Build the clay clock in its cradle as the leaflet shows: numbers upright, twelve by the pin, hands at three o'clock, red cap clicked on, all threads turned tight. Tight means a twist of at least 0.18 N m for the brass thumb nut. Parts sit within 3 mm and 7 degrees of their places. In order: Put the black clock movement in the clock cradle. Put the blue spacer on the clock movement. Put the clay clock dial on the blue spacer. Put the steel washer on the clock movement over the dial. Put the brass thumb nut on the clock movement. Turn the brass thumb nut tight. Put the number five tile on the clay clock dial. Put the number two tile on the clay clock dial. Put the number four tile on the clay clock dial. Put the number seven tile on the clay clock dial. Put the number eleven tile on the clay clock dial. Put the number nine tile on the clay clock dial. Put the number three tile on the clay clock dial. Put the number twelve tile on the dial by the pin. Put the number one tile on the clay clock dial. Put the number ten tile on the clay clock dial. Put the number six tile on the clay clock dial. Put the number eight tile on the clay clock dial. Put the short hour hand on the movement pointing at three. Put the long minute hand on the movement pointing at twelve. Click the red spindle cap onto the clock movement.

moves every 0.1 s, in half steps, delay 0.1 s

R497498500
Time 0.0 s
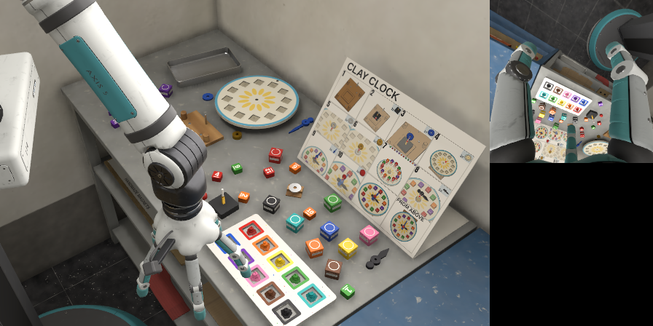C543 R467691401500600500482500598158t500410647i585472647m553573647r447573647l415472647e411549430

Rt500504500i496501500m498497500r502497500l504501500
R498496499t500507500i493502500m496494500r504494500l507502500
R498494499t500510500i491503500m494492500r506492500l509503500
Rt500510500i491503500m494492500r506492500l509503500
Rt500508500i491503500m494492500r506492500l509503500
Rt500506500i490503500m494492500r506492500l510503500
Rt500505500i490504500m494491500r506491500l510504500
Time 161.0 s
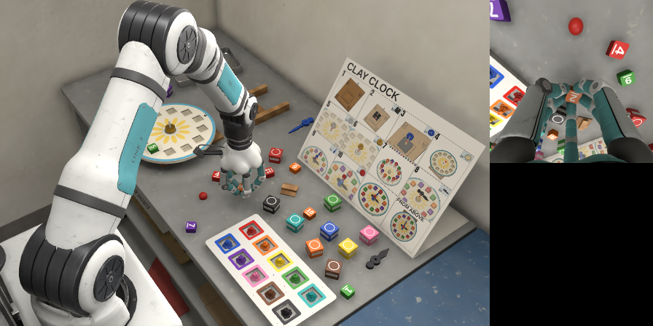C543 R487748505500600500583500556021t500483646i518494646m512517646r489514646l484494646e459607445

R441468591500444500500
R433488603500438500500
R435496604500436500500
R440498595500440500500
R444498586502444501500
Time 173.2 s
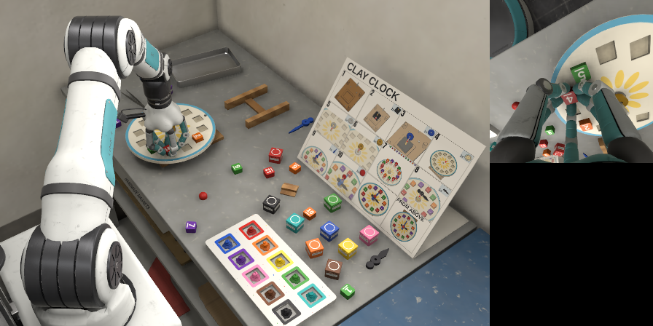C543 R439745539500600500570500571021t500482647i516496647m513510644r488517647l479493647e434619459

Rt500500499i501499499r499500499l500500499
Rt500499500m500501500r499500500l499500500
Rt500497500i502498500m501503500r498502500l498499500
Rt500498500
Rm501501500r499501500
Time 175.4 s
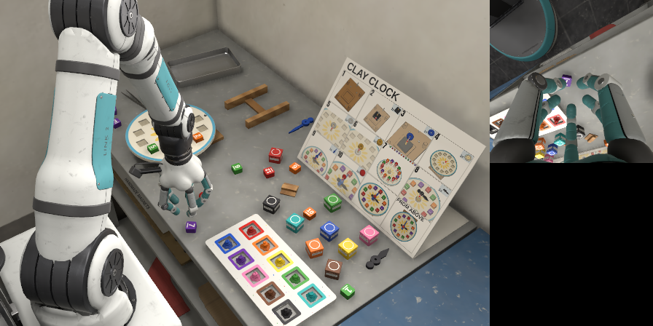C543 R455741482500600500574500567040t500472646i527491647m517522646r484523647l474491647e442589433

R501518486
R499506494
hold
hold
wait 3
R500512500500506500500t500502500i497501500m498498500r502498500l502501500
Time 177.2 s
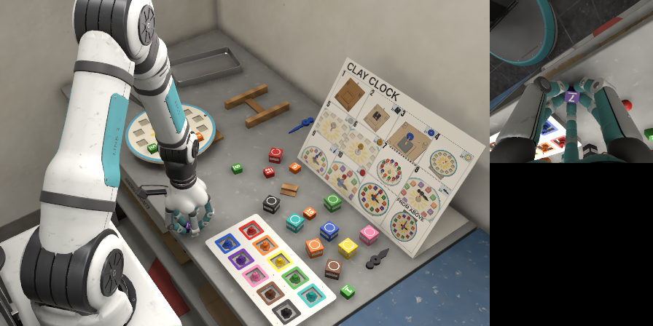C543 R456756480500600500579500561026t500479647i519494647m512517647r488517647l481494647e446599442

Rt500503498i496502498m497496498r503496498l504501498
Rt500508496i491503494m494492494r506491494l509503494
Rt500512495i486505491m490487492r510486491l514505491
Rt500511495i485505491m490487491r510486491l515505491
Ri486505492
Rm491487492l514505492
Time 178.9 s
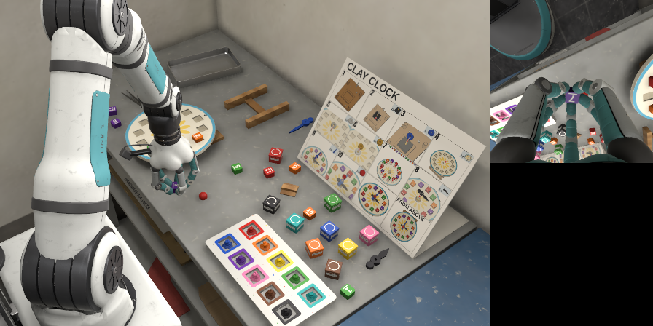C543 R447736497500600500569500573022t500481646i517494646m511516646r489516647l484494646e438592437

R445498607502472501500
R445498607502470501500
R445498607502470501500
R445498607503472500500
R445498604501472498500
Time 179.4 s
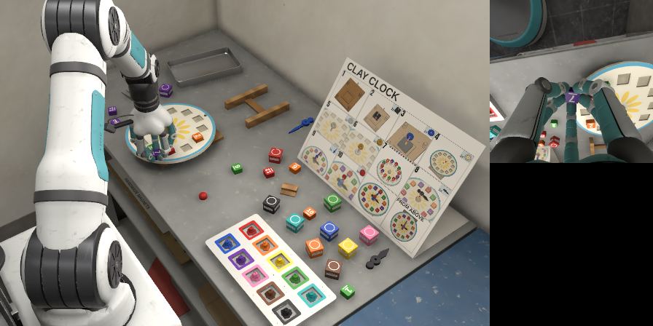C543 R432736527500600500546500589022t500481646i517494646m511516646r489516647l484495646e431606450

R448498597502474501500
R455500589502476501500
R463508575503480500500
R470516560503484500500
R479522539502490501500
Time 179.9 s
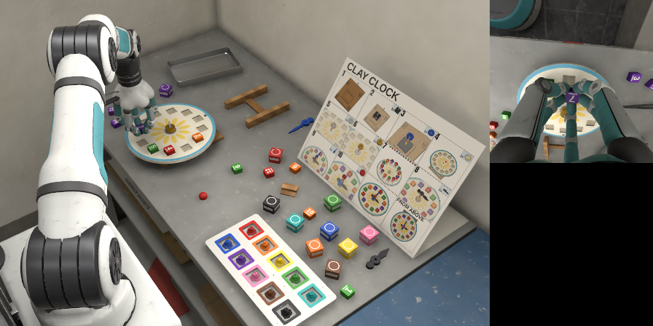C543 R419737552500600499525501597022t500481646i517494646m511516646r489516647l484495646e424627462

R488526521502494501500
R495518509
Ri487506492m490488492r511487491l513507492
R500496497
hold
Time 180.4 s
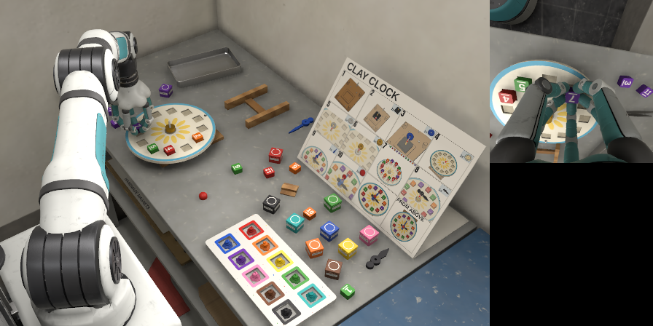C543 R416743559500600500519500598022t500481646i517494646m511516646r489516647l483495646e423638466

hold
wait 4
R500504497
R500510497
R500510497
R500504497
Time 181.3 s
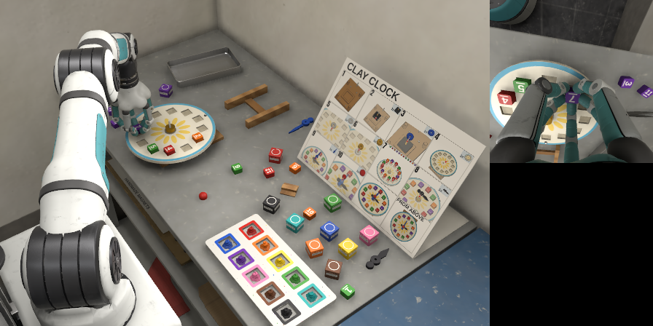C543 R416744559500600500520500598022t500481646i517495646m511516646r489516647l483495646e423639466

R500504497
R498504496
hold
hold
hold
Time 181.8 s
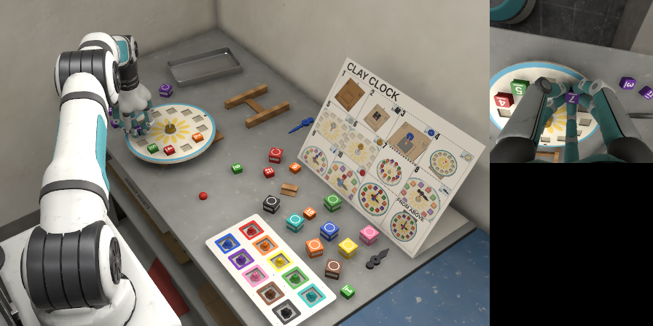C543 R416745559500600500520500598022t500481646i517495646m511516646r489516647l483495646e423639466

hold
Rt500509495i488507493r511486490
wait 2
Rt500505498i494503497m495494496r506493496l507504496
R500500497t500500501i499500500m500499500r501500500l501500500
Rt500499500i501500500m501500500r500501500l499500500
Rm500501500
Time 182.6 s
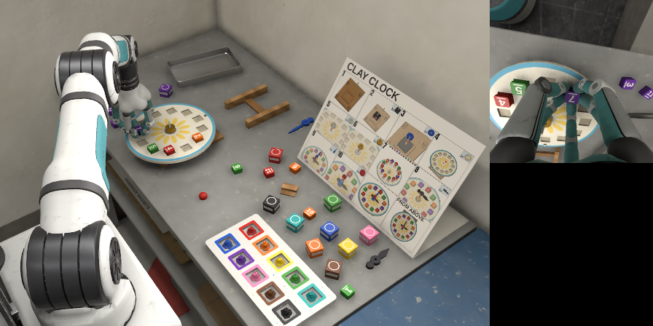C543 R416745559500600500520500598025t500480647i518494647m512517646r488516647l482494647e423640466

Rt500500499i501500499m500501499r500500499l499500499
Rt500499500m500501500r500501500
Rt500497500i502500500m502502500r499502500l498500500
Rm501501500r499502500l498500500
Rt500499500r499502500
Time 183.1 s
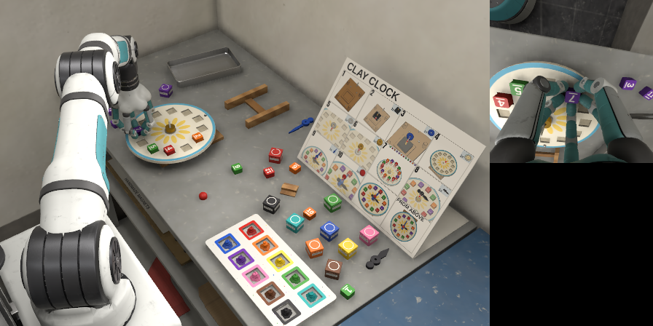C543 R416746559500600500520500598029t500477646i520494646m513519646r487518647l480494646e423640466

R499492494i502499500r499502500
R502480491t500496500i506498500m503503500r497504500l494498500
R507466485
R518460471500498500500t500496500i504498500m503503500
R528464456500496500500
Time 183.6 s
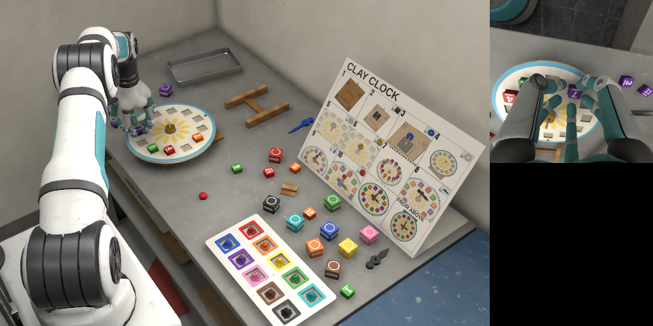C543 R417741557500600500519500598037t500473646i525492646m515521646r484522647l475492646e423635465

R531474448500496500500
R530486450500496500500
R525494456
R520496465498498499500
R512496479
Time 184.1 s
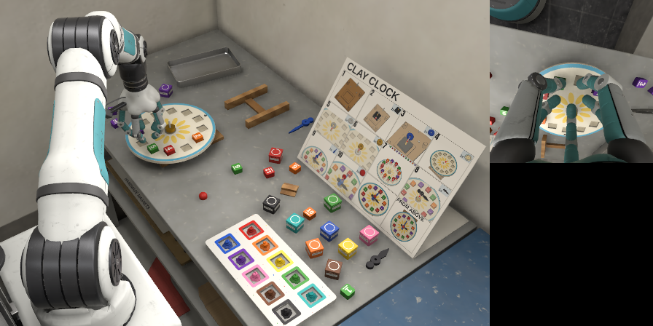C543 R425737545500600500516500599040t500472647i526491646m516523646r484523647l474492646e427620459

hold
hold
hold
B500502500
B500508500
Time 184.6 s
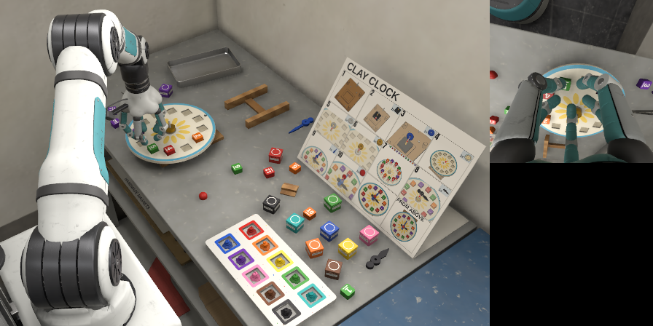C543 R426737544500600500516500599040t500472647i526491646m517523646r484523647l474492646e428618458

B500517500
B500526500
B501533500
B501539500
B501545500
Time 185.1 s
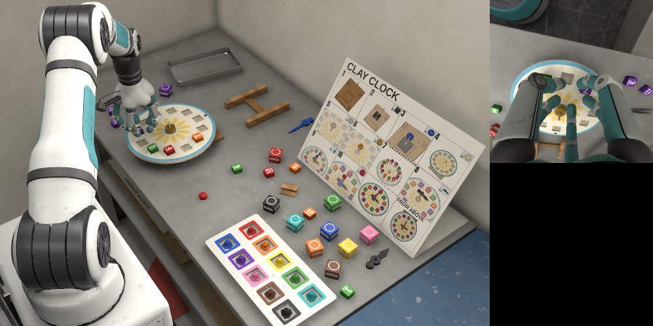C543 R419737554500600500516500599040t500472647i526491646m517523646r484523647l474492646e422618467

B500550499
B500554499
B501556500
B501557500
B501557500
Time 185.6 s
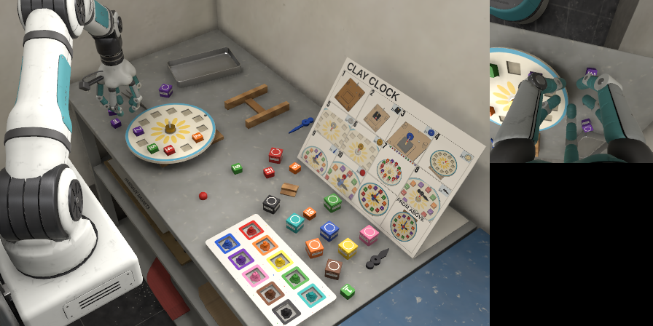C543 R404737578500600500516500599040t500472647i526491646m517523646r484523647l474492646e407618489

B501555499
B501552499
B500549500
B500544500
B500538500
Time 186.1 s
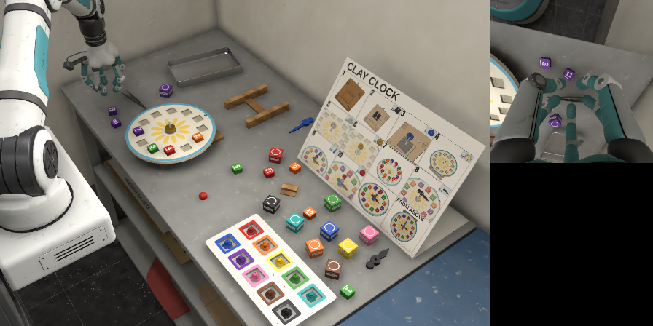C543 R389737601500600500516500599040t500472647i526491646m517523646r484523647l474492646e392618514

B501531500
B501524500
B500515500
B500507500
hold
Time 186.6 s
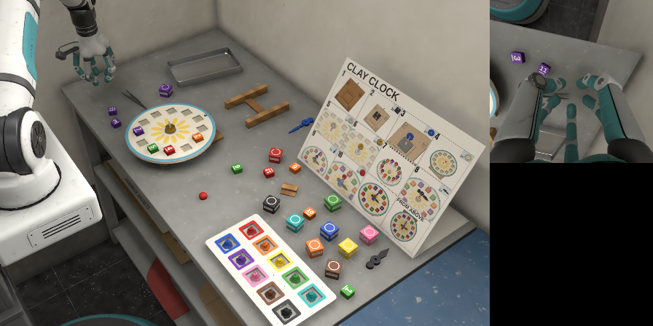C543 R382737613500600499516500599040t500472647i526491646m517523646r484523647l474492646e384618526

hold
R498500499
hold
hold
hold
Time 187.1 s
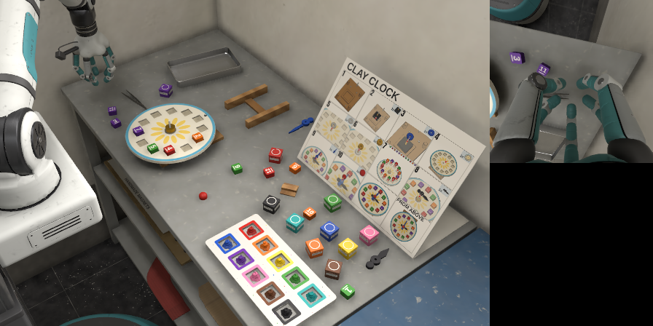C543 R382737613500600500516500599040t500472647i526491646m517523646r484523647l474492646e383618527

hold
R509498482
R519498467500498500500
R529500451500496500500
R533506442500494500500
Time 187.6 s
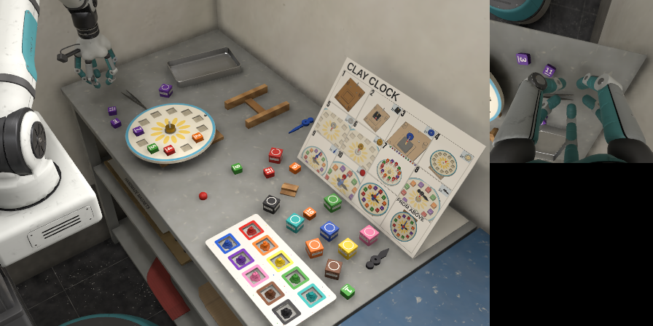C543 R384737608500600500515500599040t500472647i526491646m517523646r484523647l474492646e384615526

R531514445
R525520456500498500500
R515524471500498500500
R508524483
R503516492
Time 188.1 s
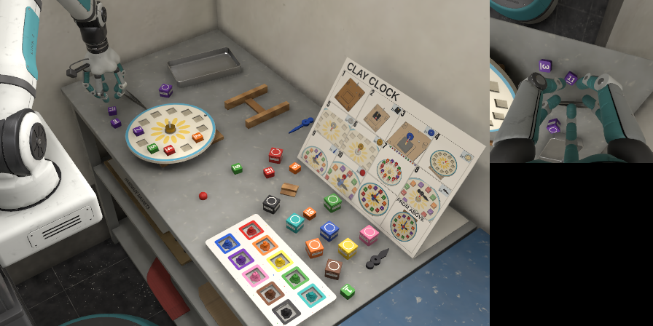C543 R391742598500600500512500599040t500472647i526491646m517523646r484523647l474492646e388610522

hold
hold
hold
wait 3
R497512498500498500500t500502500i498501500m498498500r501498500l502500500
R495528496t500503498i496502498m497497498r503496498l504501498
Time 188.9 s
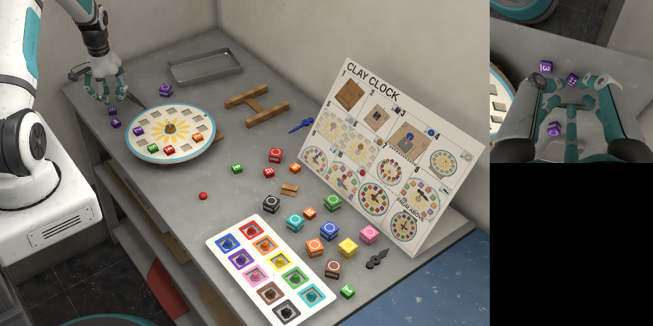C543 R391744597500600500512500599040t500472647i526491646m516523646r484523647l474492646e388611523

R498540496502498501500t500501500i499500500m499500500r501499500l501500500
R500540497t500501500i499500500m500499500r501499500l501500500
R500534497t500504499i494502498m497495498r504495498l506502498
R498524499t500500501i500500501m501500501r500500501l500500501
R500514497t500502501i498501501m499499501r501498501l501501501
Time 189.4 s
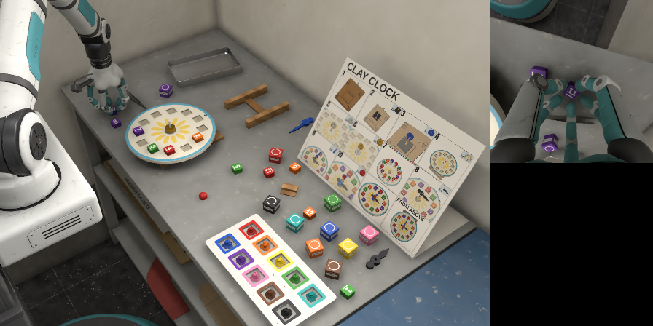C543 R391754597500600500511500599030t500476645i521493645m514519645r487518645l479493645e388617526

R500504497t500503501i498501501m499499501r501498501l502501501
R500500497t500505500i496501500m498497500r503496500
Rt500505500i496501500m497496500r503496500l504501500
Rt500505500i501500500r500499500l504501500
Rt500500499i501500500m497496500l499500500
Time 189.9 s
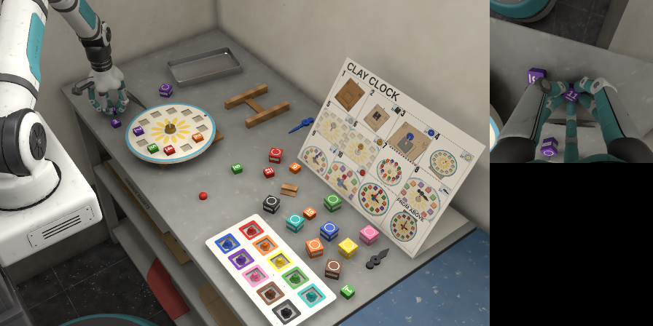C543 R391756597500600500511500599024t500480647i520494647m512517646r488517647l480494647e388618527

Rt500502499i497501499m499499499r502497498l502500499
Rt500506497i491502496m496494496r506492495l507502496
Rt500510496i487504494m493491494r509489494l513504494
Ri489503495m494492495r508491495l511503495
Rl509502496
Rt500508496m494492495
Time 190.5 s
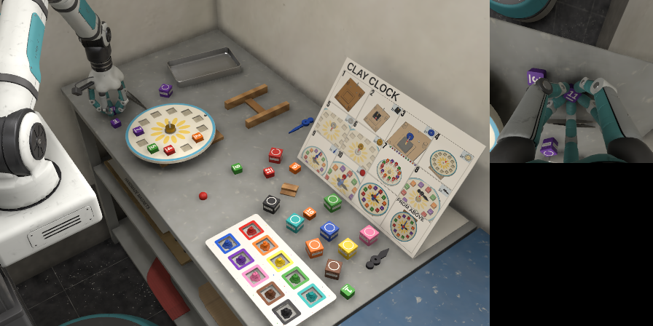C543 R391756597500600500511500599021t500482647i519494646m511515646r489514646l482495646e388618527

R500494497l509501496
R500476497
R502454497500504500500
R515430494500522500500
R530420488500542500500i488503494
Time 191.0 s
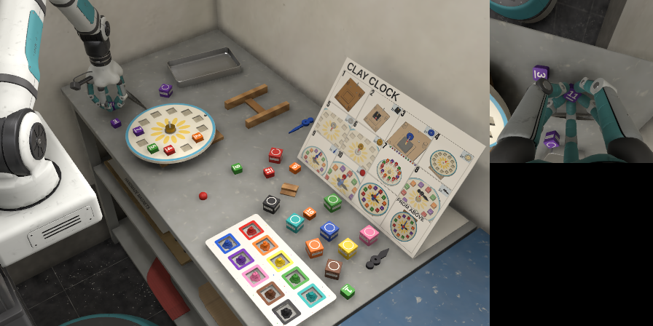C543 R391750597500600500514500599021t500482647i519494646m511515646r489514646l482495646e388615525

R546438483500564500500
R559468480500582500500
R563490479498590499500t500509495i487504493m494490494r509492494l511501494
R563496479498590499500t500510495i485504492m493489493r510490493l512501494
R563498479500590500500t500511494i484505491m492488492r510489492l514501493
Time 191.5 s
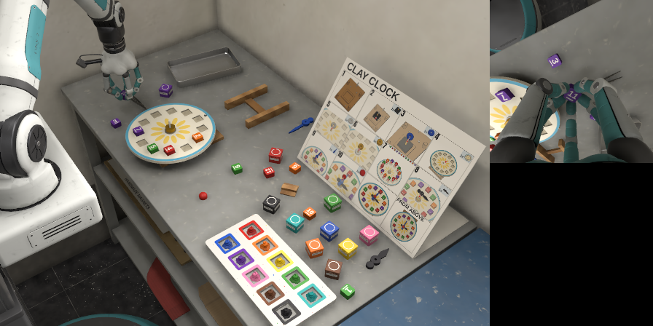C543 R406739593500600500573500568021t500482646i519494646m511515646r489515646l482495646e394606519

R564498477500590500500
R564498477500590500500
R563498479500590500500
R563498479501592498500
R561498477501592498500
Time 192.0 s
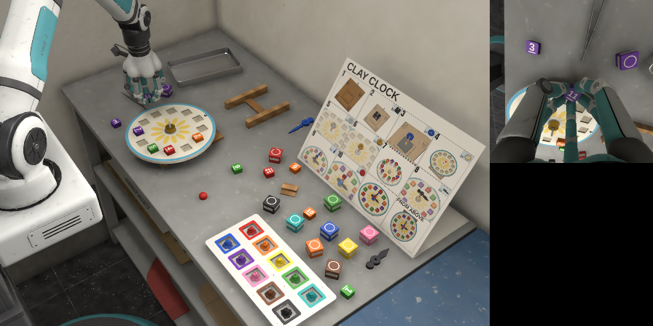C543 R423739587500600500600500491020t500482646i519494646m511515646r489514646l483495646e403605517

R561496477500590500500
R561496477500588500500r511490493
R559498480500584500500
R553500481500578500500
R546502483498566499500
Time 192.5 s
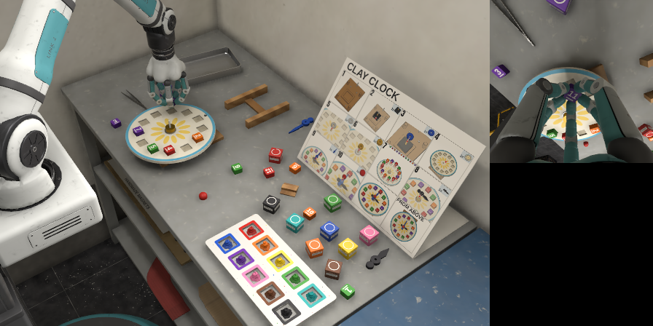C543 R439739582499600500562501422020t500482646i519494646m511515646r489514646l483495646e411605514

R540504486500556497500
R530510488501542498500
R520514491500530500500
R509510495500516500500t500509495i486504493m493490494r509493494l511499495
R502502497t500508496i488503494m495492495r508495496l508498497
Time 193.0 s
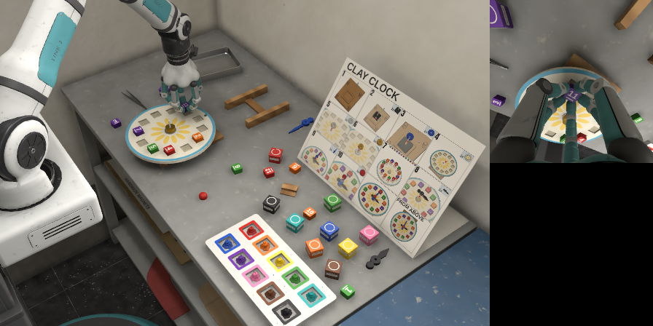C543 R448742580500600500525500403020t500482646i519494646m511515646r489514646l483495646e416608514

hold
Ri487504494l509499496
hold
hold
hold
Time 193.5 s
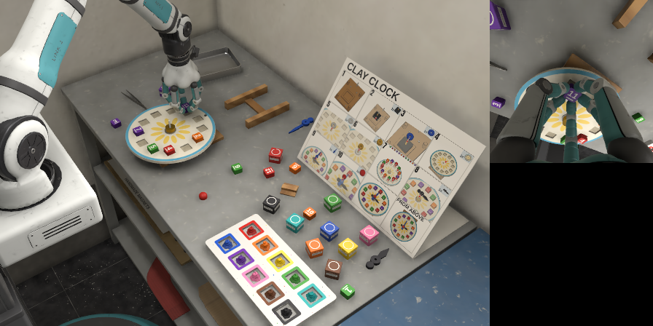C543 R448742580500600500524500403021t500482646i519494647m511515646r489515647l482494646e416608514

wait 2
R497504498507500498500
R497512498511500496500
R498510496
R500506497503500500500
R500506497i486504493l509498496
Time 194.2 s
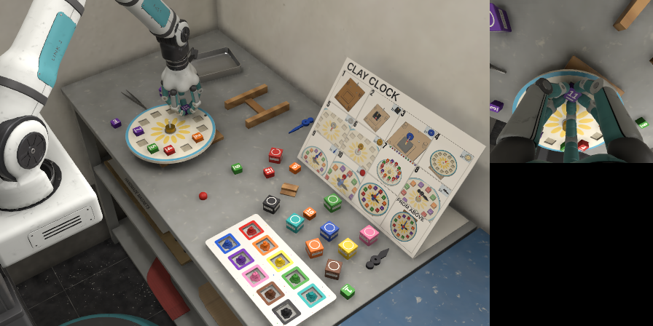C543 R448744580502600505524504403021t500482646i519494647m511515646r489515647l482494646e416607513

R500504497
R500500497
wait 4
Rt500504498i493502496m497496497r504498498l504499498
Rt500499500i499500500m500499500r500499500l501500500
R498496499i501500500m500501500r500501500l499500500
Rm500501500r500501500
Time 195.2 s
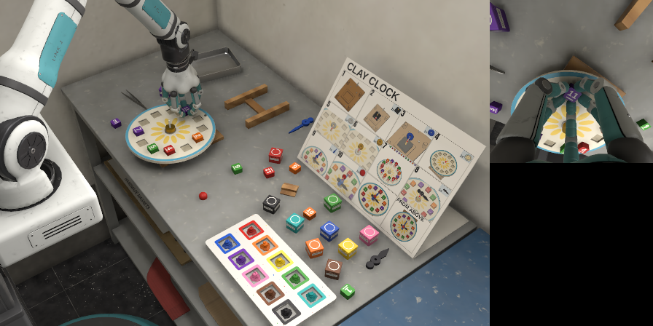C543 R448745580502600505524504403023t500480647i520494647m512516646r488515647l482494646e416608514

Rt500500499i500500499m500501500r500501500l499499500
R500498497t500499500i501500500m501501500r499501500l499499500
Rt500497500i503499500m502502500r498503500l497498500
Rl498499500
Ri501499500m501501500
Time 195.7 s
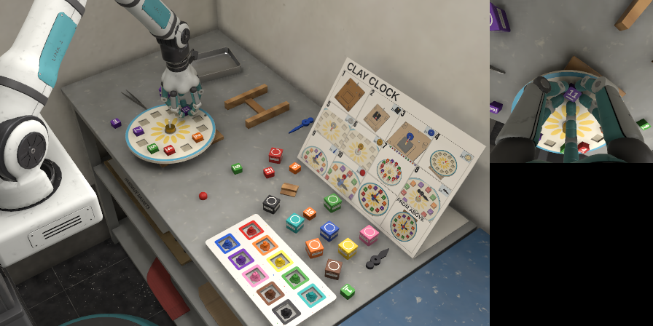C543 R448745580502600505524504403028t500478647i523493647m513518646r487517647l479493646e416608514

Ri499500500
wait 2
R503486492t500496500i503499500m502503500r498503500l496499500
R508466483t500495500i504499500m503504500r497504500l495498500
R526458462
R545466434499500502500i502499500
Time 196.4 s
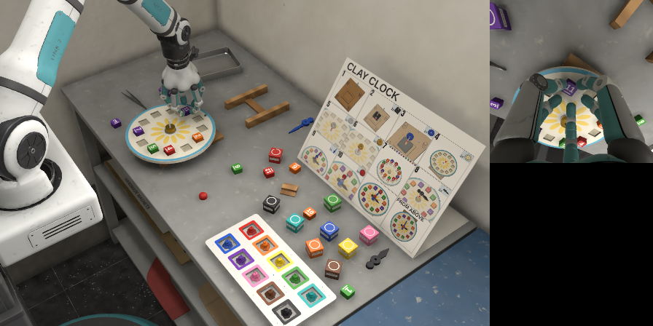C543 R449741578502600505525505403037t500473647i525492647m516521646r484521647l475492646e416606512

R562480409
R571492398497500500500
R573498395497500500500
R573498395494500501500
R570498400
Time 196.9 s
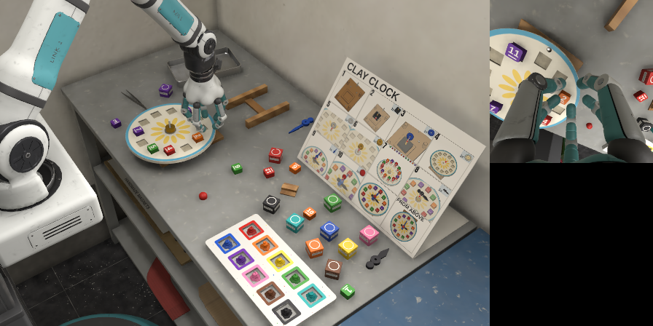C543 R467738553501600503525503403040t500472647i527491647m516523646r483522647l474491646e424598500

R563500407497500500500
R555506418497500500500
R545514431
R531522451
R520528472498500499500
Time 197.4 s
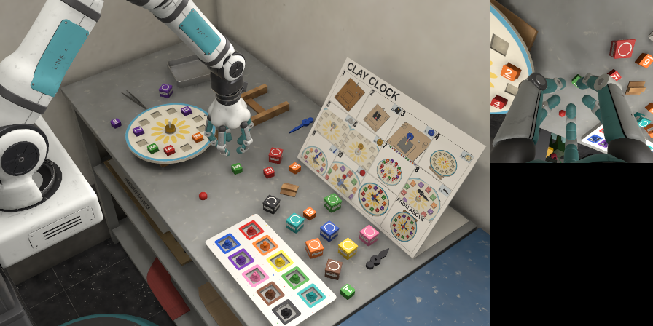C543 R482740532500600501524501403040t500472647i527491647m517523646r483522647l474491646e433597490

R508522486
R502510494
hold
hold
hold
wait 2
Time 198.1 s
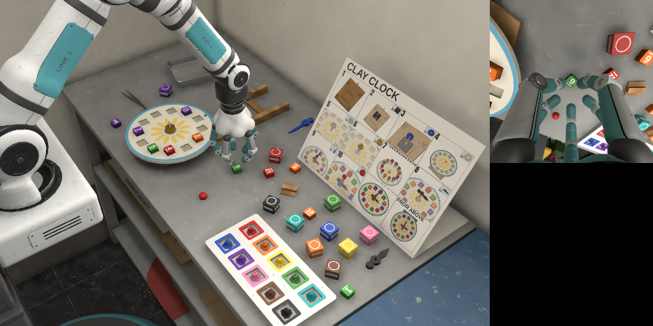C543 R484744529500600500525500403040t500472647i527491647m517523646r483522647l474491646e436600490

R500514497500502500500t500502500i498501500m499499500r502498500l502501500
R500530497499504502500t500502499i497501498m498498499r503497498l503501499
R500538497499504502500t500506498i492503496m495494497r506493496l507503497
R500538497t500501500i499500500m499499500r501500500l501500500
R500534497t500502499i497501499m499498499r502497499l503501499
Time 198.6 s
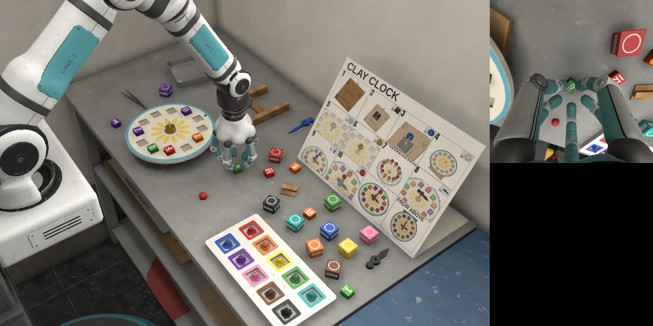C543 R484750529499600500522500403030t500476645i522493644m514519645r487518645l478493645e438604492

R498526499t500499501i503499502m502502502r498502502l498499502
R498514499t500503501i499500501m499499501r501499501l501501501
Ri498501501m499498501r501498501l502501501
R500500497t500504500m498497500r502497500l504501500
R500500497t500505500i496501500m497496500r503496500l505501500
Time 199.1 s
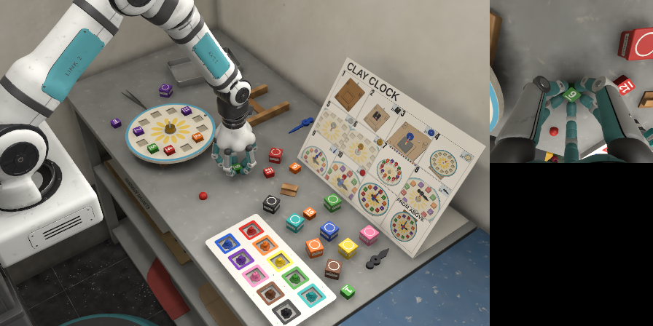C543 R484756529500600500522500403028t500478647i521493646m513518646r488517646l479493647e440608494

Rt500505500i496501500r501498500l505501500
Rt500499500i501500500m497496500r499500500l505502500
Rt500503499i497501499m499498499r502497498l502501499
Rt500507496i491502495m496494495r506491495l507502495
Rt500512494i486504492m493489492r509487492l513504492
Rt500512494i484504492m492488492r510487492l514504492
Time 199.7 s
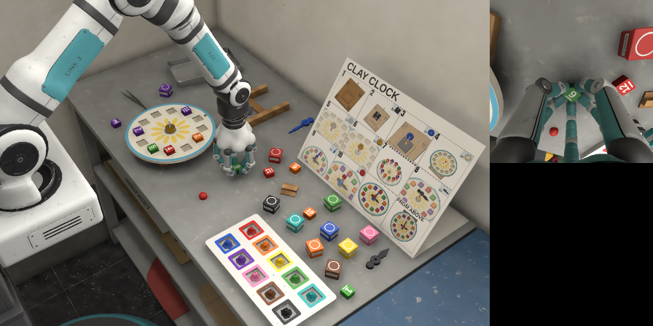C543 R484756529500600500522500403023t500481647i520494646m511516646r488516646l483495647e441608494

Ri485504492
hold
R500494497l513503493
R500478497
R500458497
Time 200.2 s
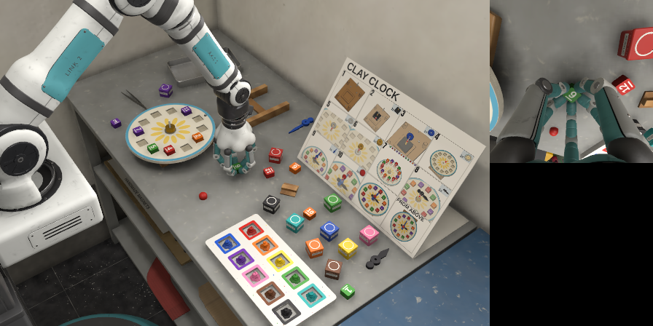C543 R484755529500600500522500403021t500481647i519494646m511515645r489515646l484495646e440608494

R496432499
R491414505
R470412525500498500500
R446426542500496500500
R427452560500492500500
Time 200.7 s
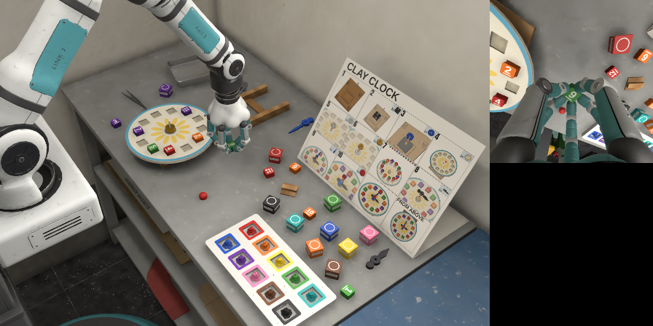C543 R479736533500600500523500403021t500481647i519494646m511515645r489515646l484495646e432596489

R416480571500492500500
R412494575500492500500
R410498574502490501500m493489494l513502493
R411498573502490501500
R411498573502492501500
